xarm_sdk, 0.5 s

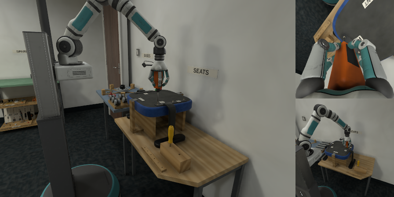R 529 -268 393, 0 1 -100, 99 -14 0, 39, tips 0 -28 145, 27 -11 146, 18 19 145, -12 26 145, -24 -4 144. Base. Camera -3 -1123 608, 45 84 -30, 88 -47 1
arm.set_servo_cartesian([528.7, -267.8, 392.6, -179.7, -0.3, 82.0])
arm.set_gripper_position(211)
arm.move_thumb(0.0, -28.2, 145.5)
arm.move_index(26.9, -10.9, 145.7)
arm.move_middle(18.1, 19.3, 145.5)
arm.move_ring(-12.4, 25.5, 144.9)
arm.move_little(-24.3, -3.9, 144.4)
base.move(0.0, 0.0, 0.0)

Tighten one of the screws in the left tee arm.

arm.set_servo_cartesian([528.1, -266.9, 396.8, -179.9, -0.6, 85.1])
arm.set_gripper_position(129)
arm.move_thumb(0.0, 1.8, 127.4)
arm.move_index(-11.0, 9.5, 115.9)
arm.move_middle(-12.8, -10.7, 114.5)
arm.move_ring(1.0, -12.8, 118.0)
arm.move_little(13.6, -4.4, 118.6)
base.move(0.0, -0.2, 0.0)
